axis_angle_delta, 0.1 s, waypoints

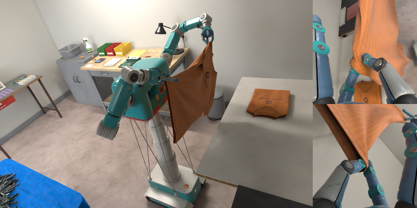R 370 -235 1489, 31 82 -49, 18 45 87, 0, tips 0 -2 123, 75 0 122, 0 4 127, -75 0 122. L 367 354 1418, 30 -79 -53, -91 -40 8, 0, tips 0 2 125, 83 0 119, 0 -11 126, -83 0 119. Base. Camera 952 -1074 2000, -54 65 -54, 84 50 -23

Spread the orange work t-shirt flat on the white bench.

right position: 0.0 0.1 -2.0; rotation: 0.60 -0.06 0.80 1.0; thumb: 0.0 3.0 -2.7; index: 0.1 0.0 0.0; middle: 0.0 -4.9 -4.7; ring: 0.0 0.0 0.0
left position: -0.1 0.2 -2.1; rotation: -0.87 -0.07 -0.49 1.1; thumb: 0.0 -3.2 -2.9; index: 0.2 0.0 -0.2; middle: 0.0 4.4 -4.4; ring: -0.1 0.0 -0.2
base: -0.1 0.0 0.0
